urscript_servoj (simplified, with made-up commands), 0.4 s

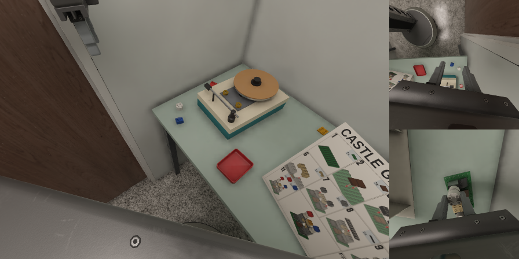R joints 112 75 -125 99 -76 3 -124, 413 -567 119, 0 0 -100, 84 -54 0, 30. L joints 150 38 -130 110 -78 42 94, 450 330 404, 0 0 -100, 83 55 0, 42. Torso joints 741. Base. Camera 120 16 626, 56 13 -82, 23 -97 0
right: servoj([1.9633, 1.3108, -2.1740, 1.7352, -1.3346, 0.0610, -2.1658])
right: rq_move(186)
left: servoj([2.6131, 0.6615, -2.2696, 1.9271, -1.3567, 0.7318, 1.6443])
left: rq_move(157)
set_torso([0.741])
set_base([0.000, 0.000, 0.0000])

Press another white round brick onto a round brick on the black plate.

right: servoj([1.9488, 1.3102, -2.1763, 1.7319, -1.3187, 0.0560, -2.1676])
right: rq_move(254)
set_base([0.000, 0.000, -0.0001])
